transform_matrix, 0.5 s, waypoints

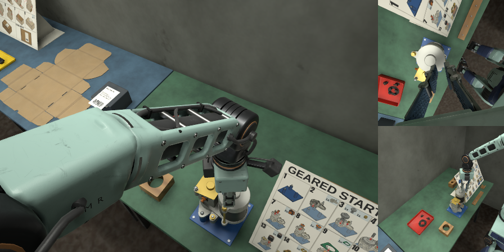R 396 -30 1096, 0 0 -100, -80 -60 0, 20. Base. Camera 163 -159 1719, 45 42 -79, 58 -81 -10
matrix: 0.600 -0.800 0.001 0.396 -0.800 -0.600 0.000 -0.030 0.000 -0.001 -1.000 1.096; gripper: 0.020
base: 0.000 0.000 0.000

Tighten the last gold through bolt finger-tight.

matrix: 0.798 -0.602 -0.008 0.380 -0.603 -0.798 -0.002 -0.030 -0.005 0.007 -1.000 1.085
